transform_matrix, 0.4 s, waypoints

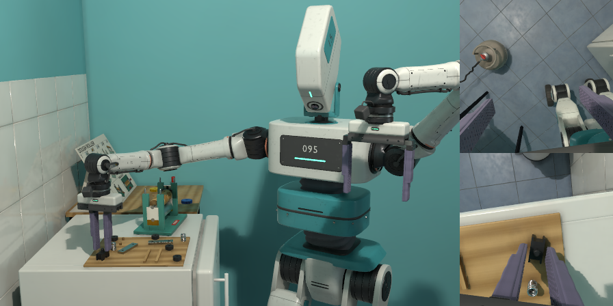R 498 -528 48, 0 0 -100, 29 -96 0, 28. L 353 263 299, 0 0 -100, 0 -100 0, 128. Base. Camera 1494 613 607, -82 -55 -18, -55 83 -1
right matrix: 0.958 0.286 0.005 0.498 0.286 -0.958 -0.003 -0.528 0.003 0.005 -1.000 0.048; gripper: 0.028
left matrix: 1.000 -0.001 0.001 0.353 -0.001 -1.000 -0.001 0.263 0.001 0.001 -1.000 0.299; gripper: 0.128
base: 0.000 0.000 0.000

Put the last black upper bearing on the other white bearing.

right matrix: 0.958 0.286 0.005 0.499 0.286 -0.958 -0.003 -0.529 0.003 0.005 -1.000 0.043; gripper: 0.000
left matrix: 1.000 -0.001 0.001 0.353 -0.001 -1.000 0.000 0.263 0.001 0.000 -1.000 0.299
